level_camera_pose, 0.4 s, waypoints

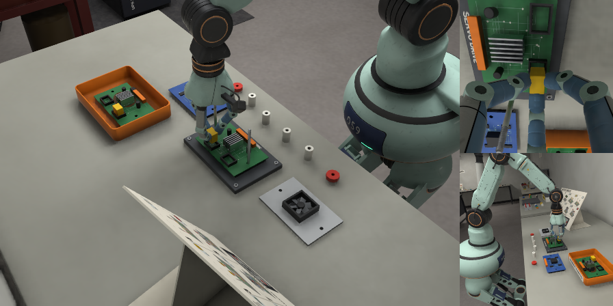R -42 667 745, 0 100 0, -99 0 -16, 13, tips 0 -14 147, 14 9 147, -10 7 146. Base. Camera 732, 0 70 71, 100 0 0
R489667436500600500401500484013t500500500i500500500m500500500 B500500500

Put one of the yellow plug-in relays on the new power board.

R489669436500600500401500486000t500511495i489489493m509494495
